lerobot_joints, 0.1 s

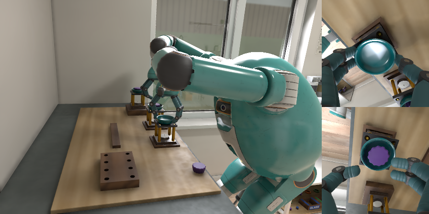R joints 131 84 -82 131 110 -86 54, 391 -193 146, 0 0 -100, 93 36 0, 48, tips 0 -33 130, 12 32 131, -12 32 130. L joints 124 43 -71 117 -79 92 71, 375 -3 119, 0 0 -100, 85 -52 0, 64, tips 0 41 145, 12 -40 146, -12 -40 147. Torso joints 342. Base. Camera 527 839 407, -15 -95 -28, -99 14 5
{"right_j1.pos": 130.9, "right_j2.pos": 83.8, "right_j3.pos": -82.2, "right_j4.pos": 130.9, "right_j5.pos": 110.1, "right_j6.pos": -86.3, "right_j7.pos": 54.1, "right_grip.pos": 38, "right_thumb_x.pos": 0.0, "right_thumb_y.pos": -32.9, "right_thumb_z.pos": 129.6, "right_index_x.pos": 11.5, "right_index_y.pos": 31.9, "right_index_z.pos": 130.6, "right_middle_x.pos": -11.5, "right_middle_y.pos": 32.1, "right_middle_z.pos": 130.5, "left_j1.pos": 123.8, "left_j2.pos": 43.1, "left_j3.pos": -70.7, "left_j4.pos": 117.4, "left_j5.pos": -79.0, "left_j6.pos": 92.3, "left_j7.pos": 71.0, "left_grip.pos": 51, "left_thumb_x.pos": 0.0, "left_thumb_y.pos": 41.1, "left_thumb_z.pos": 145.5, "left_index_x.pos": 11.5, "left_index_y.pos": -39.7, "left_index_z.pos": 146.3, "left_middle_x.pos": -11.5, "left_middle_y.pos": -39.9, "left_middle_z.pos": 146.8, "t1.pos": 342.4, "forward.pos": 0.0, "left.pos": 0.0, "turn_left.pos": 0.0}

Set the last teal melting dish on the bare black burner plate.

{"right_j1.pos": 130.9, "right_j2.pos": 83.8, "right_j3.pos": -82.2, "right_j4.pos": 130.9, "right_j5.pos": 110.1, "right_j6.pos": -86.3, "right_j7.pos": 54.1, "right_grip.pos": 38, "right_thumb_x.pos": 0.0, "right_thumb_y.pos": -32.2, "right_thumb_z.pos": 129.6, "right_index_x.pos": 11.5, "right_index_y.pos": 32.2, "right_index_z.pos": 130.6, "right_middle_x.pos": -11.5, "right_middle_y.pos": 31.4, "right_middle_z.pos": 130.4, "left_j1.pos": 123.8, "left_j2.pos": 43.0, "left_j3.pos": -70.7, "left_j4.pos": 117.2, "left_j5.pos": -78.8, "left_j6.pos": 92.4, "left_j7.pos": 70.9, "left_grip.pos": 52, "left_thumb_x.pos": 0.0, "left_thumb_y.pos": 43.1, "left_thumb_z.pos": 145.5, "left_index_x.pos": 11.5, "left_index_y.pos": -41.7, "left_index_z.pos": 146.3, "left_middle_x.pos": -11.5, "left_middle_y.pos": -41.9, "left_middle_z.pos": 146.8, "t1.pos": 342.4, "forward.pos": -0.1, "left.pos": -0.1, "turn_left.pos": 0.0}
